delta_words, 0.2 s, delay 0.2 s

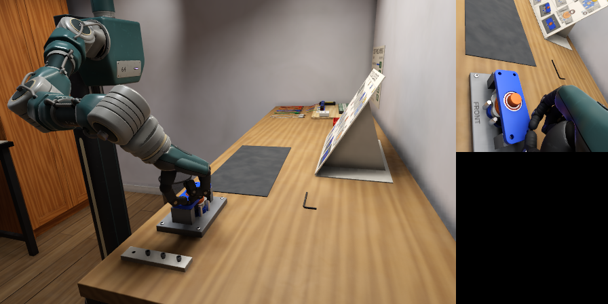R -90 264 516, 0 100 0, 86 0 52, 0, tips 18 36 106, 20 54 108, 7 44 70, -10 40 64, -22 40 57. Base. Camera 318, -2 30 96, 100 6 0

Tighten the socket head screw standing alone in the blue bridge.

R down 1 open 3t499497500i501505500m500500499r500500500l500500500 B500500500
